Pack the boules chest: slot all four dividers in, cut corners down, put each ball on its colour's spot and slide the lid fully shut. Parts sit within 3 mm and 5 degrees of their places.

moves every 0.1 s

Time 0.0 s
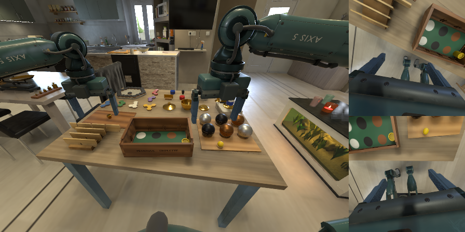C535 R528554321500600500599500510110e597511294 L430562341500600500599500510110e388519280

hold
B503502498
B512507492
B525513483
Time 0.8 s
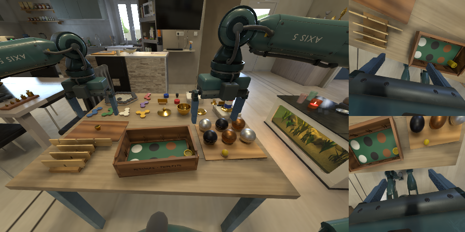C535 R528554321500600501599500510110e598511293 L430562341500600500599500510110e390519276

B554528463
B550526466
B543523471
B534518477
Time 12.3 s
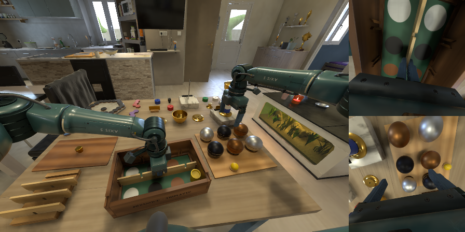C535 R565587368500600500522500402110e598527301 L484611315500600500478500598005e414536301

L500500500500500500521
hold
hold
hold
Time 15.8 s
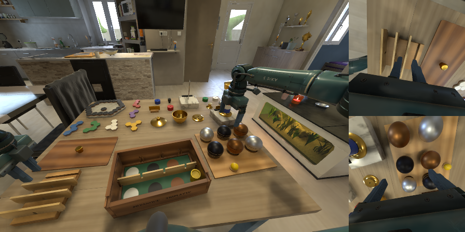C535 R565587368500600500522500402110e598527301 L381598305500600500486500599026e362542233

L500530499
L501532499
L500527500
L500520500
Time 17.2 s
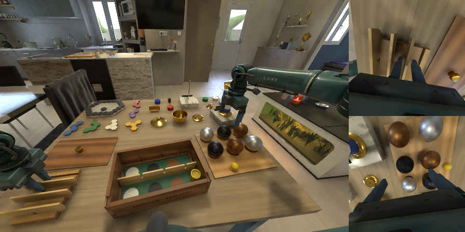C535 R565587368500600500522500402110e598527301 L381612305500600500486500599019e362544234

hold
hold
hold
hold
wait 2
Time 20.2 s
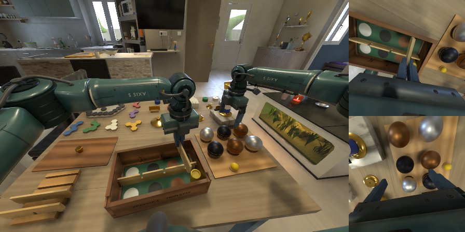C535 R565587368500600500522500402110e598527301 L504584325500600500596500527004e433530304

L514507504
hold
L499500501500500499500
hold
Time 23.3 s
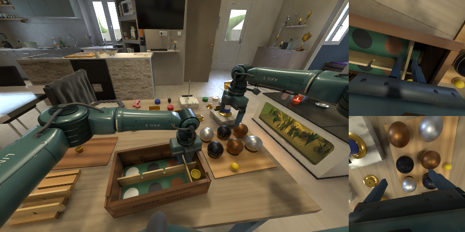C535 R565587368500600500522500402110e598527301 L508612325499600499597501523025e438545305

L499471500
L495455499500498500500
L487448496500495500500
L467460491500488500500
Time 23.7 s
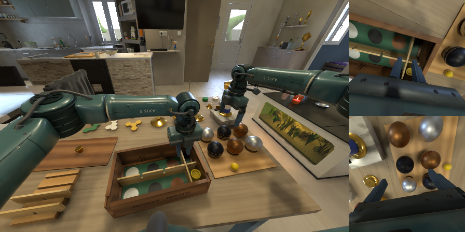C535 R565587368500600500522500402110e598527301 L506594325499600500597501526025e434536305

L448479486500481500500
L438492484500477500500e440490483
L437498482499476500500
L436501482499476500500
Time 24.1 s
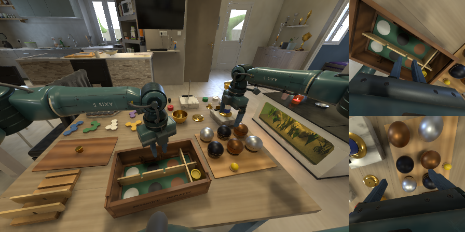C535 R565587368500600500522500402110e598527301 L482588319500600500584500554025e410531298

L435502482499476500500
L436501482499476501500
L436501482499475501500
L436501483500475500500e452503449
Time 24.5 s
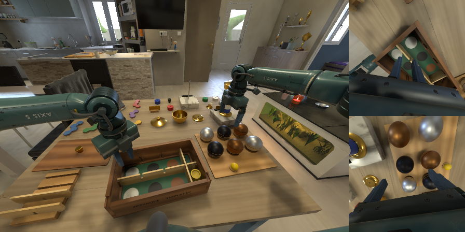C535 R565587368500600500522500402110e598527301 L454588311500600500560500580025e385533282

L436501483500476500500e457503444
L436501482499476501500
L436501482499476501500
L436501483500476501500
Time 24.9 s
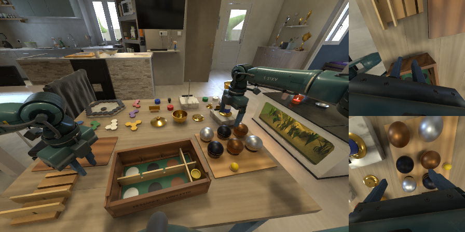C535 R565587368500600500522500402110e598527301 L427588304500600500528500596025e368535257

L436501483500476500500
L437503484500477500500
L441507485499479501500
L457514489499484501500
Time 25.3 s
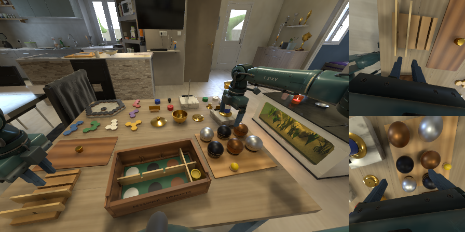C535 R565587368500600500522500402110e598527301 L400590297500600500494500600025e362541233

L476519493500491501500
L490514497500496501500
hold
hold
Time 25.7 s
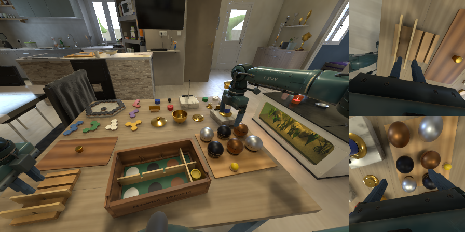C535 R565587368500600500522500402110e598527301 L394595296500600500485500599025e362543228

hold
hold
L500511502
L500523503
L500531502
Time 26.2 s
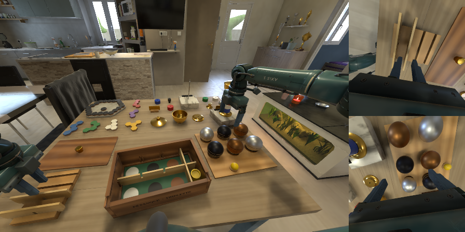C535 R565587368500600500522500402110e598527301 L394600296499600500485500599025e362543229

L500533500
L500528499
L500520500
L500510500
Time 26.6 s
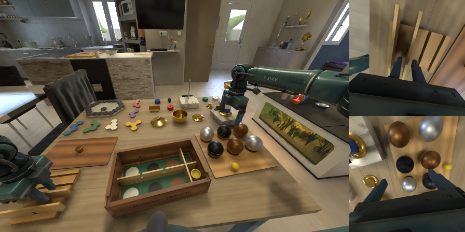C535 R565587368500600500522500402110e598527301 L393611297499600500485500599025e362544230

hold
hold
hold
L500500500500500499474
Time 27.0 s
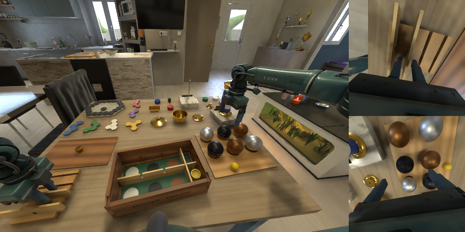C535 R565587368500600500522500402110e598527301 L394612296499600500485500599025e362544230

hold
L500500500500500500500
hold
hold
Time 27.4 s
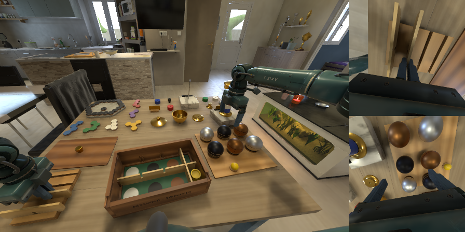C535 R565587368500600500522500402110e598527301 L393612296500600500485500599005e362544230

hold
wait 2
L500487501
L500471501
L500454500
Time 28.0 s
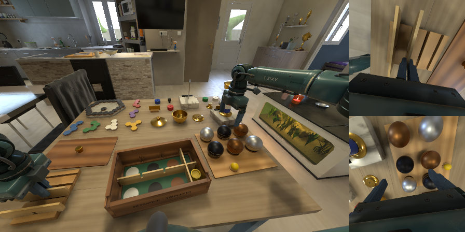C535 R565587368500600500522500402110e598527301 L394606297500600500485500599004e362544229

L502445500500501500500
L516446503500508500500
L534456506499515500500e502486527
L550475508499522500500e504483539
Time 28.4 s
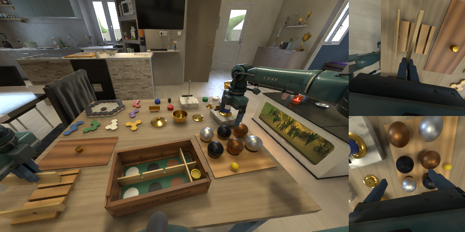C535 R565587368500600500522500402110e598527301 L401585298500600500497500600004e362541234

L560491509500527500500e508483547
L563500509500528500500
L563500509500528499500
L564501509500529499500
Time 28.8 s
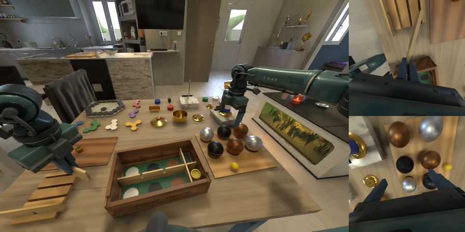C535 R565587368500600500522500402110e598527301 L427582301499600500536500593004e368534256

L565501510500529499500e532487559
L565500510500528499500e538487557
L564500510500528499500e543490553
L564501510500529499500e549495550
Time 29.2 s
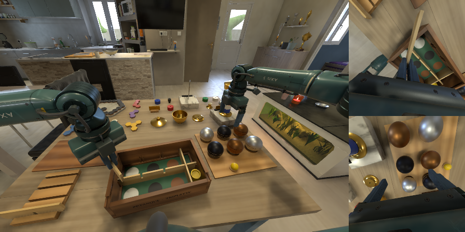C535 R565587368500600500522500402110e598527301 L451583304499600500568501573004e384529280

L564501510500529499500e553496545
L563501510501528499500
L559502510501526499500
L546507508500520499500
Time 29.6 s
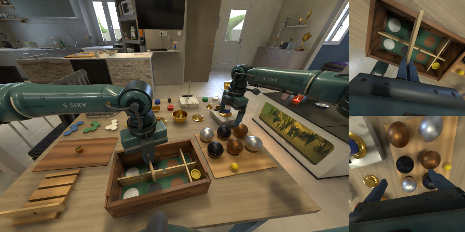C535 R565588368500600500522500402110e598527301 L481583309499600500594501534004e408528297

L530510506500513499500
L514507503501506499500
L504503501501502500500
hold
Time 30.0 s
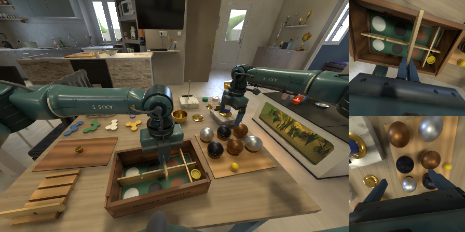C535 R565588368500600500522500402110e598527301 L490586310500600500597500522004e416530300

hold
hold
L500513502
L500527502
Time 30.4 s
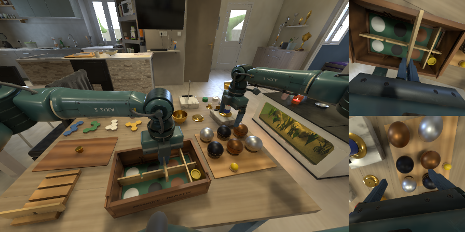C535 R565588368500600500522500402110e598527301 L490590310499600500597500522004e416531301

L501536501
L500538500
L500535500
L500529500
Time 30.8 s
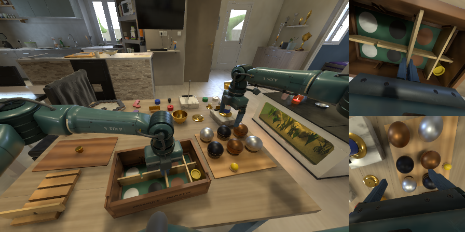C535 R565588368500600500522500402110e598527301 L490606311499600500597501522004e416540302

L500523500e502508501
L500518500
L500510500
hold
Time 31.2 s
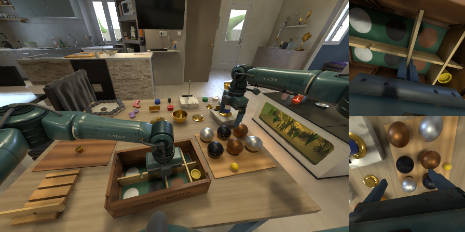C535 R565588368500600500522500402110e598527301 L490612311499600500597500522004e417543302

hold
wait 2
L500500500500501500521
hold
hold
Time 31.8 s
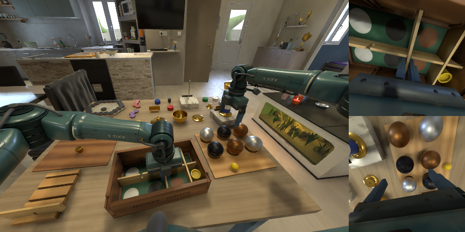C535 R565587368500600500522500402110e598527301 L490612311500600500598500522013e417543302

hold
hold
hold
hold
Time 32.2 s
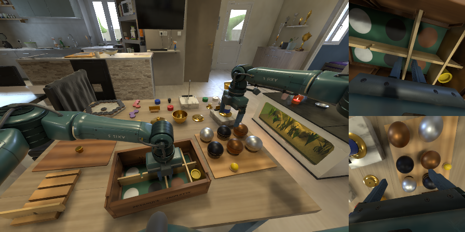C535 R565588368500600500522500402110e598527301 L490612311500600500598500522025e417543302

hold
hold
L500487500
L499472500500499500500
L496457499500498500500
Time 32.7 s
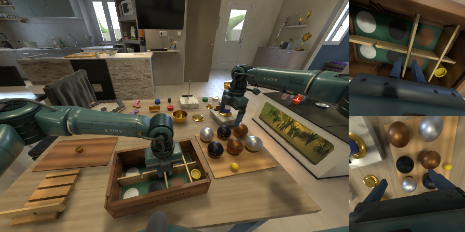C535 R565588368500600500522500402110e598527301 L489604310500600500597500522025e416540302

L489451498500495500500
L471460493500487500500
L453476488500479500500
L443490485499474500500
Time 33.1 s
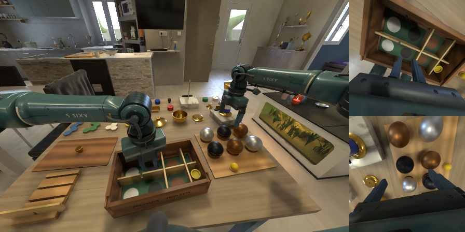C535 R565588368500600500522500402110e598527301 L475589307500600501590499544025e404531296

L440498484499473500500
L440501484499472501500e448500456
L440501484500472501500e451502450
L439500484500472500500e456506444
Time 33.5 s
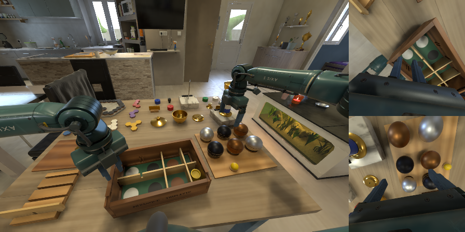C535 R565587368500600500522500402110e598527301 L449589300500600501565499576025e381532277

L439500484499473500500e461509440
L439501485499473500500e467510436
L439501485500473501500
L439500485500472501500
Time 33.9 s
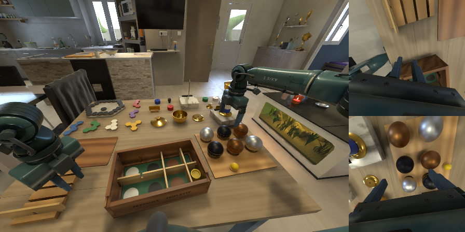C535 R565587368500600500522500402110e598527301 L422589294500600501529499596025e366536250

L439501484499472501500
L441503485499473501500
L445507487500475501500
L460514491500483500500
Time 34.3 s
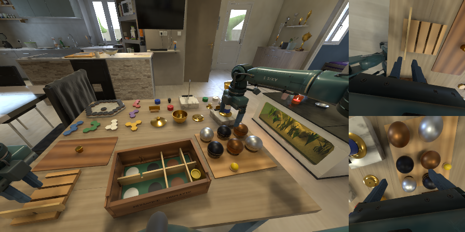C535 R565587368500600500522500402110e598527301 L399591288500600500491500600025e362543225

L477519494500491500500
L491514498500496501500
hold
hold
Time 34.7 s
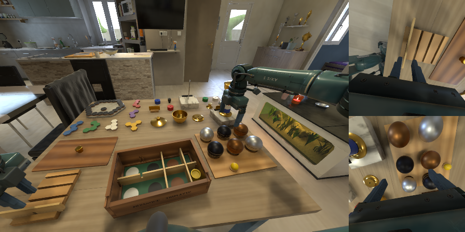C535 R565587368500600500522500402110e598527301 L395595287500600500486500599025e363544219

hold
hold
L500511499
L500522498
L500530498
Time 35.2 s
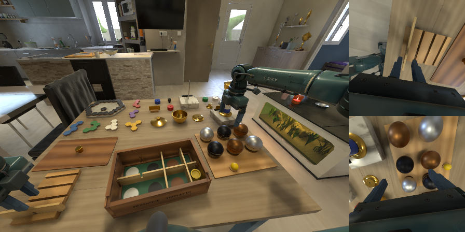C535 R565587368500600500522500402110e598527301 L395599287500600500486500599025e363545219

L501532499
L501528499
L500520499
L500510500
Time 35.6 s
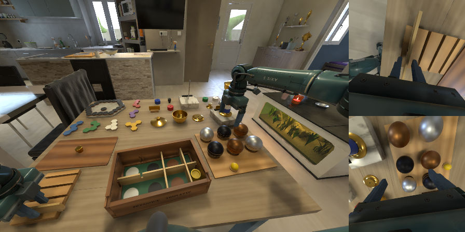C535 R565587368500600500522500402110e598527301 L395611286499600500486500599025e363545220

hold
hold
hold
L500500500500499500474
hold
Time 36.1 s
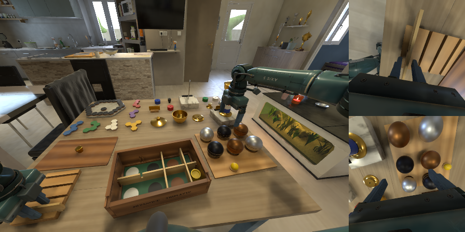C535 R565587368500600500522500402110e598527301 L395613286499600500486500599022e363545220

hold
hold
hold
hold
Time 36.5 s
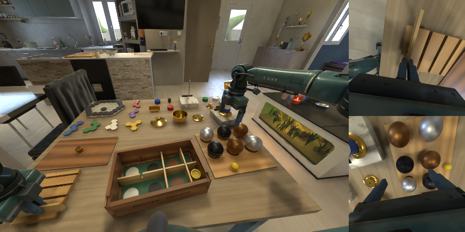C535 R565587368500600500522500402110e598527301 L395613286499600500485500599004e363545220

hold
hold
L500487500
L499473501
L499458501
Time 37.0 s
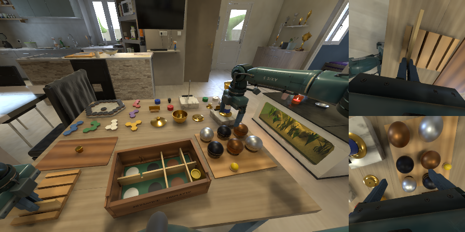C535 R565587368500600500522500402110e598527301 L395605287500600500485500599004e363545219

L502449501499502500500
L513448503499508500500
L526454507499515500500
L541471512500524500500
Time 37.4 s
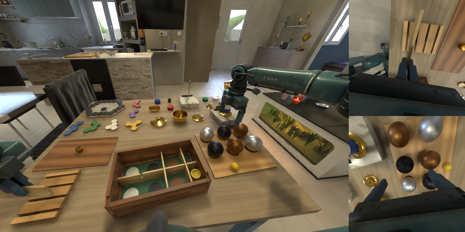C535 R565587368500600500522500402110e598527301 L402584289499600500501500600004e362543225

L553488515500531500500e503482551
L558498516500534500500
L558500516500534499500
L560502516499534499500
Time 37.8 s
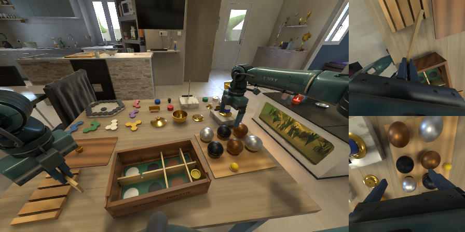C535 R565587368500600500522500402110e598527301 L427583295499600500549501587004e365535249

L560501516500534499500
L559500516500535499500e531488559
L558501516500535499500e538488556
L558502517500534499500e542491552
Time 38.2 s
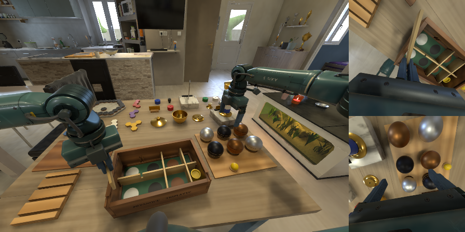C535 R565587368500600500522500402110e598527301 L453583302499600500586501551004e380530275

L554503515501531499500
L541507511501524499500
L526510508500515499500
L512508504500507499500
